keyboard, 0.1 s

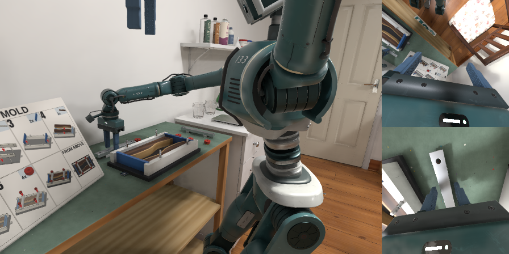R -317 386 970, 0 100 0, -84 0 54, 41. L -87 -46 474, 0 100 0, -4 0 -100, 110. Base. Camera 1262, 1 28 96, 100 -4 0

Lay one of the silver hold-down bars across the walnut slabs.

R> f8
